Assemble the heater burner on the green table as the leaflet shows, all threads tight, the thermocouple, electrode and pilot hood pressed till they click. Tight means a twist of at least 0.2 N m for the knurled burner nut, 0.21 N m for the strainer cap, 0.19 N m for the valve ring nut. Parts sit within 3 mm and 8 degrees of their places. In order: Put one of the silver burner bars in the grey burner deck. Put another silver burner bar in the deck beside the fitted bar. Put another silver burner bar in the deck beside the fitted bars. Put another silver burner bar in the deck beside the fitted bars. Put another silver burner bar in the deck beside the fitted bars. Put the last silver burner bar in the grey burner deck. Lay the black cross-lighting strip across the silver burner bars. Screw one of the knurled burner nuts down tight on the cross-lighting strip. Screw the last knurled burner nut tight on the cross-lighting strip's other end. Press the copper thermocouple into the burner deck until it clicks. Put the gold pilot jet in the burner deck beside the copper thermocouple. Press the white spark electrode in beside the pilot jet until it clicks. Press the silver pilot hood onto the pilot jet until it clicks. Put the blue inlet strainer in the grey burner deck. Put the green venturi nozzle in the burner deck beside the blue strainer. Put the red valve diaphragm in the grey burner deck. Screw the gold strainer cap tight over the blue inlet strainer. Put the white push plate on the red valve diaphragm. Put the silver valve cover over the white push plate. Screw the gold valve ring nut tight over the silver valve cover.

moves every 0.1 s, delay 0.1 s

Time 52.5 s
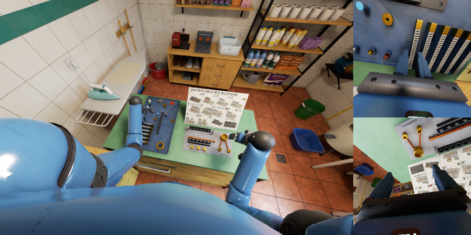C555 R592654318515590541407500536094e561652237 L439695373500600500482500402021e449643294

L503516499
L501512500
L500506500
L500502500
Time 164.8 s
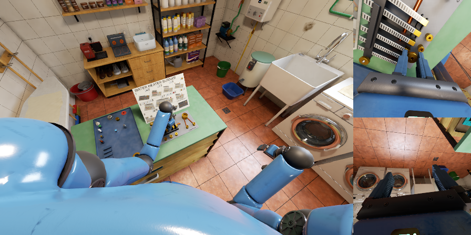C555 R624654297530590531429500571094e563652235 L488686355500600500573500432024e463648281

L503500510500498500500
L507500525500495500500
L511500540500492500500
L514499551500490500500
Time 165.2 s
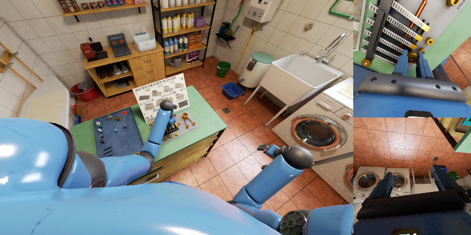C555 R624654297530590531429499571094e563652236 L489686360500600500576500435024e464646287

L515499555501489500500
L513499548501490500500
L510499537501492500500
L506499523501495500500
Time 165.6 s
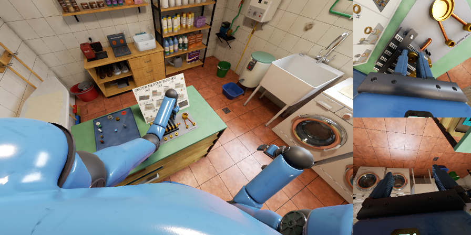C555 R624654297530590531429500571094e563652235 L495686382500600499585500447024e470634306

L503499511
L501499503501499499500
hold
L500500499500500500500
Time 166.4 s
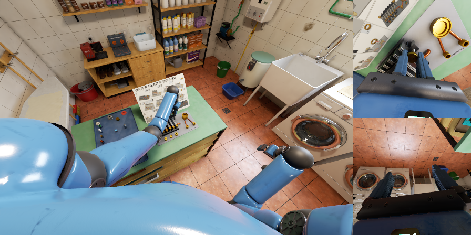C555 R624654297530590531429499571094e563652236 L497686389500600500587500452024e472629313

L502504500
L505509501
L504509501
L501506500
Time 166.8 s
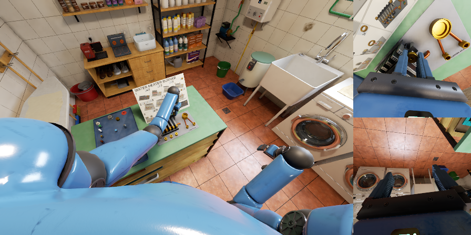C555 R624654297530590531429499571094e563652236 L498688389500600500587500452024e473629313

hold
hold
hold
L500502500
L500504500
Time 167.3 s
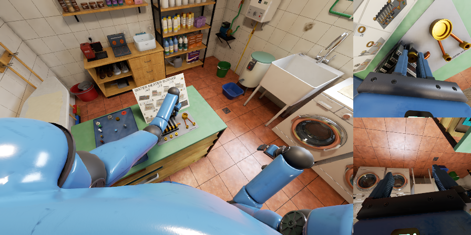C555 R624654297530590531429499571094e563652236 L498689389500600500587500452024e473629313

L500504500
L500504500
hold
hold
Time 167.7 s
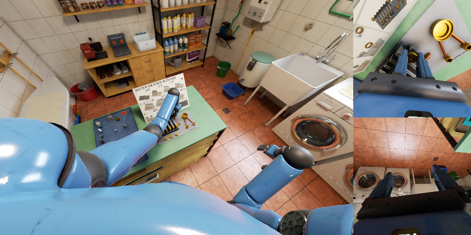C555 R624654297530590531429499571094e563652236 L498691389500600500588500452024e473628313

L500500500500516500500
L500500499500533500500
L500500499500546500500
L500500499500554500500
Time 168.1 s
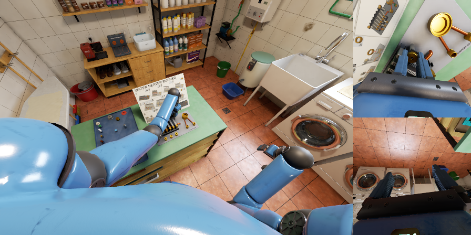C555 R624654297530590531429499571094e563652236 L498691389500600500573500432024e473628313

L501500499500557500500
L501500499500558500500
L501500499500559500500
L501500499500559500500
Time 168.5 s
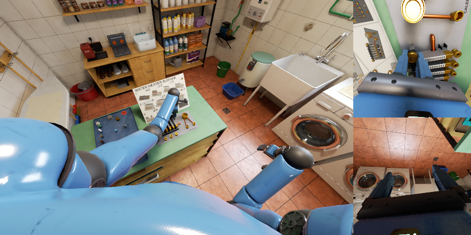C555 R624654297530590531429500571094e563652236 L498691389500600500509500400023e473629313

L501500499500559500500
L501500499500558500500
L501500499500558500500
L500500499500558500500
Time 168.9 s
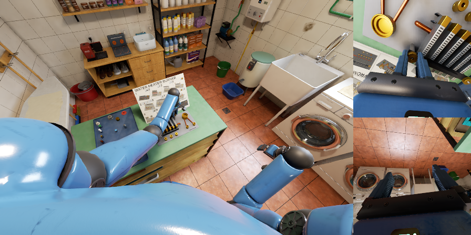C555 R624654297530590531429500571094e563652236 L498691389500600500421500439023e473629313

L500500498500558500500
L500500498500559500500
L500500498500559500500
L500500498500558500500
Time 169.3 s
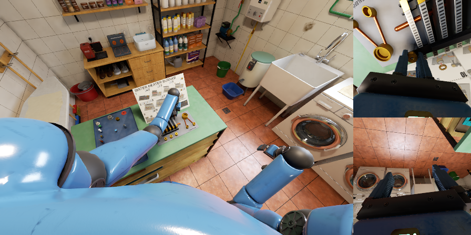C555 R624654297530590531429500571094e563652236 L498691389500600501401500512023e473629313

L500500499500558500500
L500500499500559500500
L500500499500558500500
L500500499500558500500
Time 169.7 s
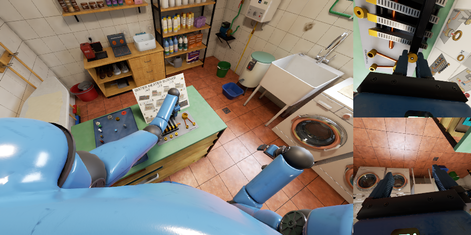C555 R624654297530590531429499571094e563652236 L498692389501600500457500590023e473629313

L500500499500558500500
L500500499500559500500
L500500499500559500500
L500500499500558500500
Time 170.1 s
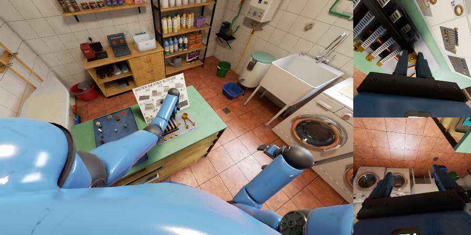C555 R624654297530590531429499571094e563652236 L498692389500600500543500590023e473628313

L500500500500558500500
L500500500500557500500
L500500500500551500500
L500500500500541500500
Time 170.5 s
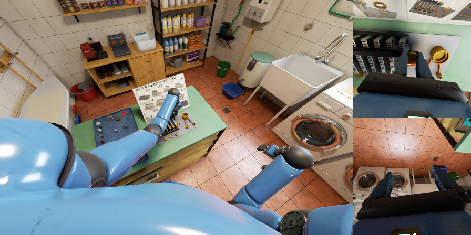C555 R624654297530590531429499571094e563652236 L498692389500600500594500535023e473628314

L500500500500524500500
L500500500500509500500
hold
hold
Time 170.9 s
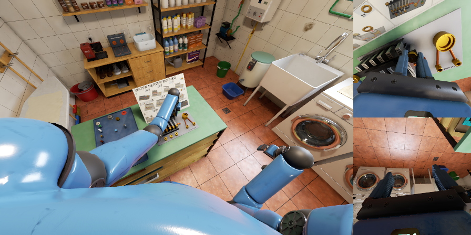C555 R624654297530590531429499571094e563652236 L498692389500600500599500486023e473628314

L500500500500500500510
L500500500500500500509
hold
hold
hold
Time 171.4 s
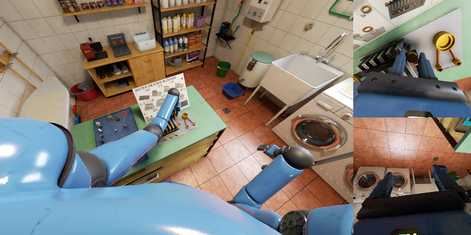C555 R624654297530590531429499571094e563652236 L498692389500600500599500485033e473628314

hold
L500500500500497500500
L500500500500484500500
L500499499500468500500
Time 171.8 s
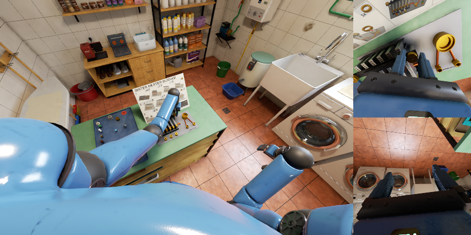C555 R624654297530590531429499571094e563652236 L498692389500600500600500490032e473628314

L500499499500454500500
L500500500500446500500
L500500500500443500500
L500500500500441500500
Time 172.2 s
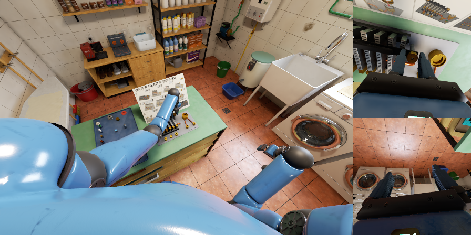C555 R624654297530590531429499571094e563652236 L498692389500600500582500558032e473628314

L500500500500441500500
L500500500500442500500
L500499499500442500500
L500499499500441500500
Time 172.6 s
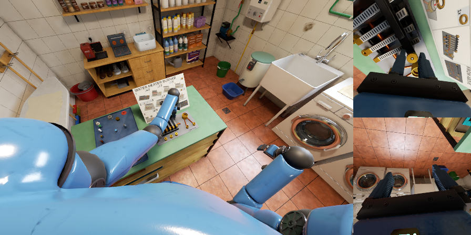C555 R624654297530590531429499571094e563652236 L498692389501600500507500600032e473628313

L500500500500441500500
L500500500500442500500
L500500500500442500500
L500500500500442500500
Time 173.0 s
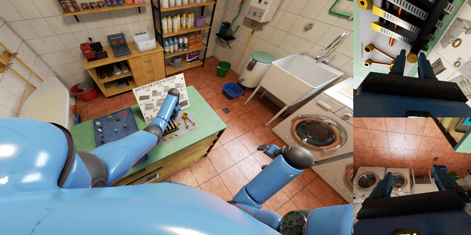C555 R624654297530590531429499571094e563652236 L498692389500600501427500568032e473629313

L500499500500442500500
L499499500500441500500
L499500500500441500500
L500500500500442500500
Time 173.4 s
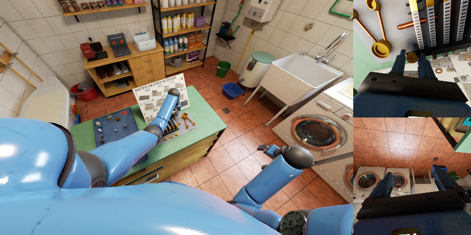C555 R624654297530590531429499571094e563652236 L498692389500600500401500485032e473629313

L500499500500442500500
L500500499500442500500
L500500499500441500500
L500500500500441500500
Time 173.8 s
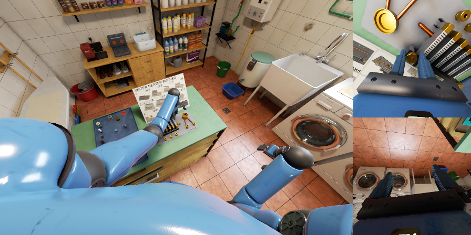C555 R624654297530590531429499571094e563652236 L498692389499600500449500414032e473628313

L500499500501442500500
L500499500501442500500
L500500500500441500500
L500500500500442500500
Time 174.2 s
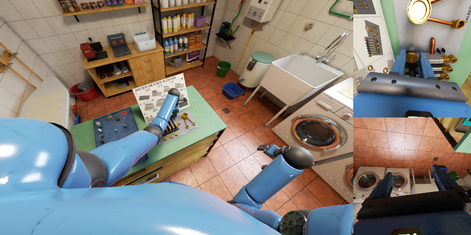C555 R624654297530590531429499571094e563652236 L498692389500600500534500406032e473629313

L500500500500449500500
L500500500500459500500
L500499500500476500500
hold
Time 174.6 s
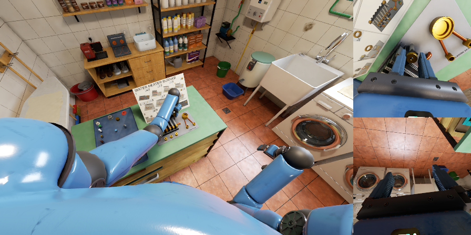C555 R624654297530590531429499571094e563652236 L498692389500600499586500450032e473628314

hold
hold
L500500500500500500468
hold
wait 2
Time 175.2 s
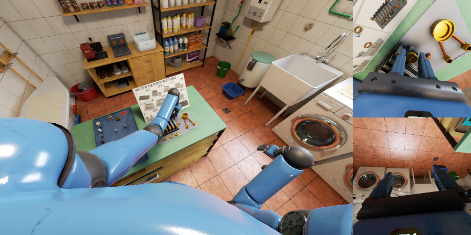C555 R624654297530590531429499571094e563652236 L498692389500600499588500453032e473628314

hold
hold
L500500499500509500500
L500500499500524500500
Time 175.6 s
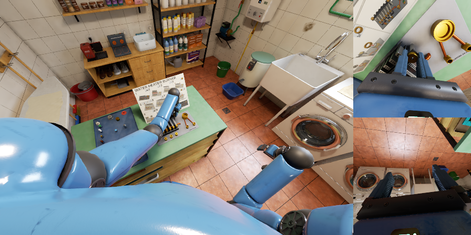C555 R624654297530590531429500571094e563652236 L498692389500600499587500451025e473628314

L500500499500539500500
L500500499500550500500
L500500499500556500500
L500500499500558500500
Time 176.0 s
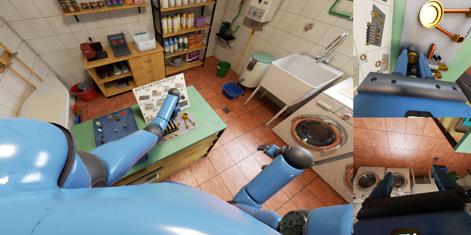C555 R624654297530590531429500571094e563652236 L498692389499600500551500414025e473628313

L500500499500559500500
L500500499500559500500
L500500499499558500500
L500500499499558500500
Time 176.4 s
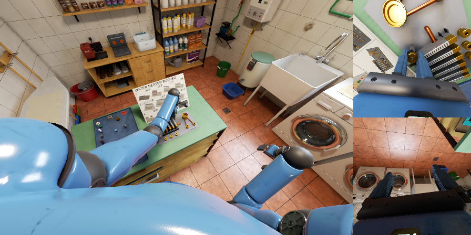C555 R624654297530590531429500571094e563652236 L498692389499600501455500411025e473629313

L500500499500559500500
L500500499499559500500
L500500499499558500500
L500500499500558500500
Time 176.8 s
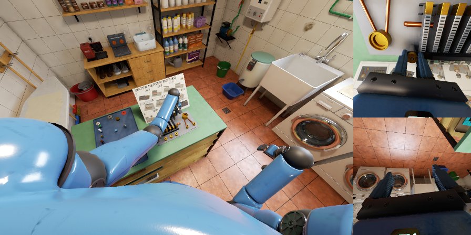C555 R624654297530590531429500571094e563652236 L498692389500600500402500479025e473629313

L500500499500558500500
L500500499499559500500
L500500499499559500500
L500500499500559500500
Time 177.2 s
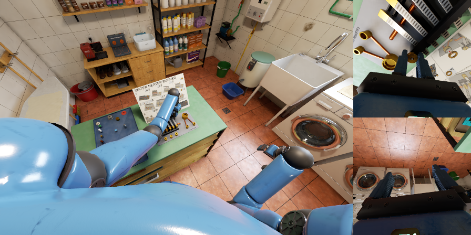C555 R624654297530590531429499571094e563652236 L498692389500600500422500562025e473629313

L500500499500558500500
L500500499500558500500
L500500499500559500500
L500500499500559500500
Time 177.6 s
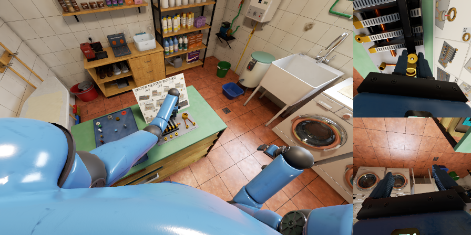C555 R624654297530590531429500571094e563652236 L498692389500600500499500600025e473629313

L500500499500558500500
L500500499500558500500
L500500499500558500500
L500500499500559500500
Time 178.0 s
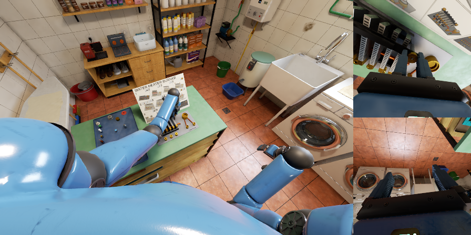C555 R624654297530590531429500571094e563652236 L498692389500600500577500564025e473628313

L500500499500555500500
L500500499500548500500
L500500499500533500500
L500499499500515500500
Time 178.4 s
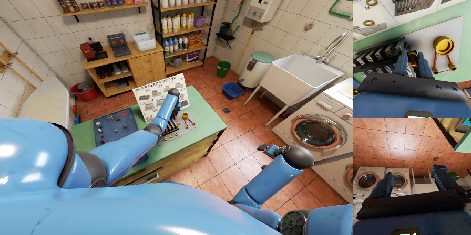C555 R624654297530590531429500571094e563652236 L498692389500600500600500493025e473628313

hold
hold
L500499499500500500510
L500499499500500500507
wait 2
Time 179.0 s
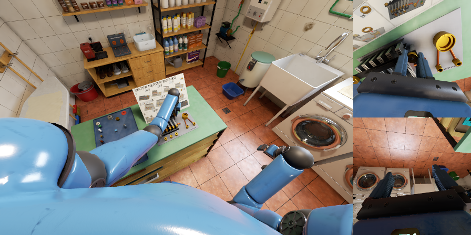C555 R624654297530590531429500571094e563652236 L498692389500600500599500485025e473628313

hold
hold
L500500500500497500500
L500500501500483500500
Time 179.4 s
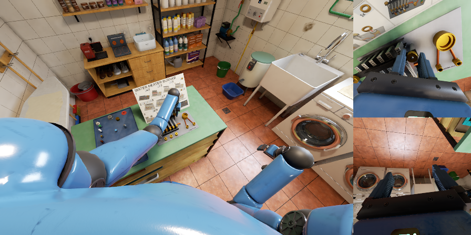C555 R624654297530590531429499571094e563652236 L498692389500600500599500485032e473629314

L500500501500468500500
L500499500500455500500
L500499499500446500500
L500500499500442500500
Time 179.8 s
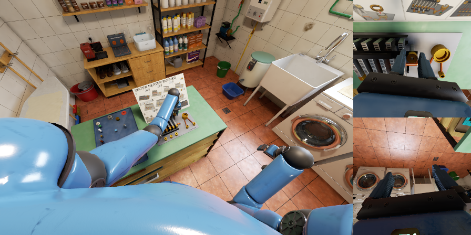C555 R624654297530590531429500571094e563652236 L498692389500600500592500539032e473628313

L500500500500442500500
L500500500500442500500
L500500500500441500500
L500500500500441500500
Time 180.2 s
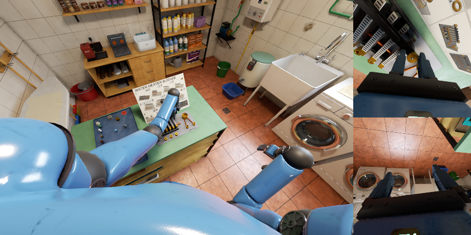C555 R624654297530590531429499571094e563652236 L498692389501600500528500596032e473629313

L500499500500442500500
L500499500500442500500
L500500500500441500500
L500500500500441500500
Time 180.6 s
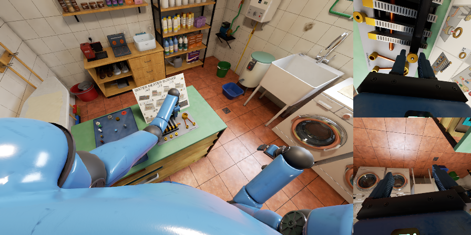C555 R624654297530590531429499571094e563652236 L498692389500600501453500588032e473629313

L500500500499442500500
L500499500500442500500
L499499500500442500500
L499500499500441500500
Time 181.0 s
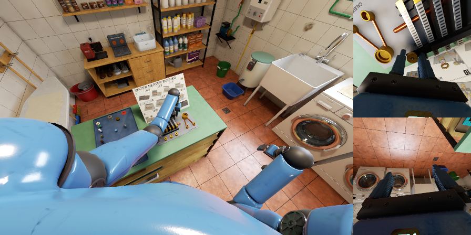C555 R624654297530590531429499571094e563652236 L498692389500600500402500519032e473628313

L500500499500441500500
L500500499500442500500
L500500500500442500500
L500500500500441500500
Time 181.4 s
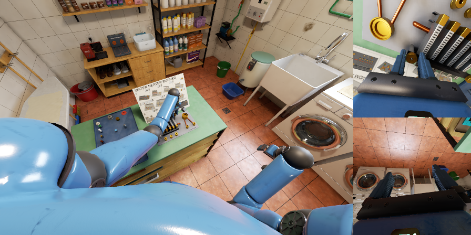C555 R624654297530590531429499571094e563652236 L498692389500600500423500436032e473629313

L500499500501441500500
L500499500501442500500
L500500500500442500500
L500500500500442500500
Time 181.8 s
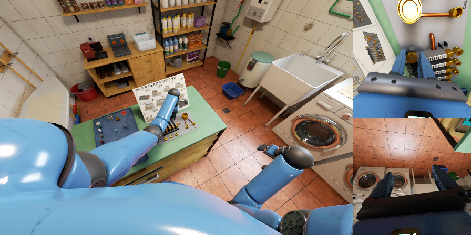C555 R624654297530590531429499571094e563652236 L498692389500600500513500401032e473629313

L500499500500443500500
L500499500500449500500
L500500500500459500500
L500500500500476500500
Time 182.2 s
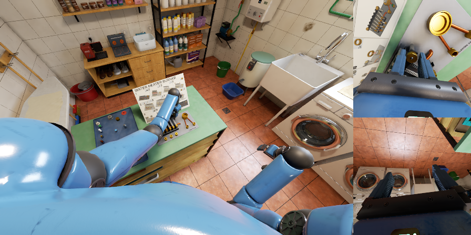C555 R624654297530590531429499571094e563652236 L498692389500600500580500441032e473628314

hold
L500499500500499500500
hold
L500500500500500500468
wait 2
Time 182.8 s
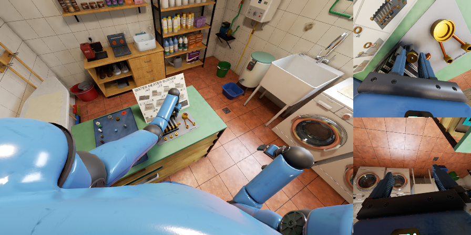C555 R624654297530590531429499571094e563652236 L498692389500600499588500453032e473628314

hold
hold
L500499499
L500499499500503500500
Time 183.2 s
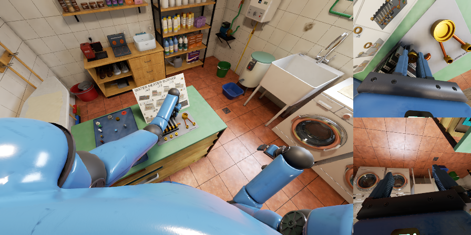C555 R624654297530590531429500571094e563652236 L498692389500600499588500452023e473628314

L500499499500516500500
L500499499500532500500
L500499499500545500500
L500499499500554500500
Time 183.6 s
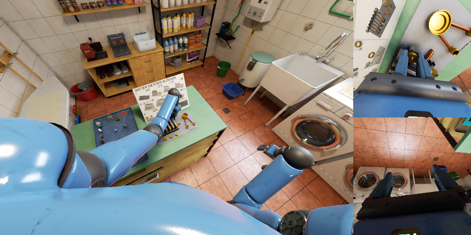C555 R624654297530590531429500571094e563652236 L498692389500600500567500426023e473628314

L500499499500558500500
L500499499500558500500
L500499499500558500500
L500499499500559500500
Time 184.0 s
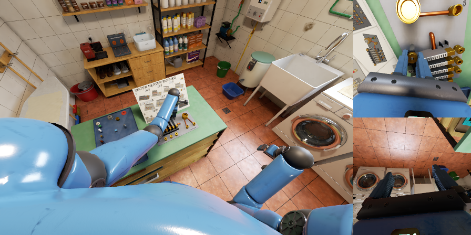C555 R624654297530590531429500571094e563652236 L498692389499600500487500401023e473628313

L500499499500558500500
L500499499500558500500
L500499499500559500500
L500499499499559500500
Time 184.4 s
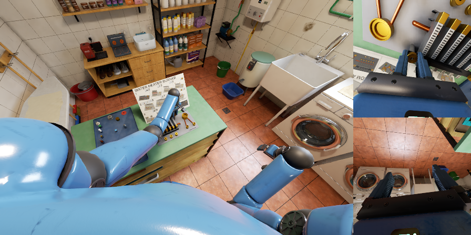C555 R624654297530590531429500571094e563652236 L498692389500600501415500448023e473629313

L500499499499558500500
L500499499500558500500
L500499499500558500500
L500499499500559500500
